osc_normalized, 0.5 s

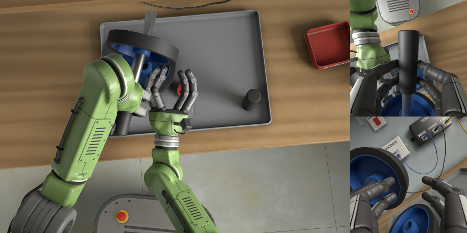R 530 -43 146, 99 0 14, 8 -83 -55, 51, tips 18 -33 146, 18 33 146, -18 35 146, -18 -33 146. L 441 53 191, 3 -1 -100, 17 99 0, 28, tips 18 21 146, 18 -24 146, -18 -23 146, -18 21 146. Camera 237 -100 1284, 16 3 -99, 9 -100 -2

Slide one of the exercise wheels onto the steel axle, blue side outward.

[-0.056, -0.152, 0.134, -0.131, 0.179, 0.369, 0.19, 0.000, 0.000, 0.000, 0.000, 0.000, 0.000, 0.000, 0.000, 0.000, 0.000, 0.000, 0.000, 0.021, 0.120, -0.001, 0.010, 0.001, -0.171, 0.79, 0.000, 0.000, 0.000, 0.000, 0.000, 0.000, 0.000, 0.000, 0.000, 0.000, 0.000, 0.000]
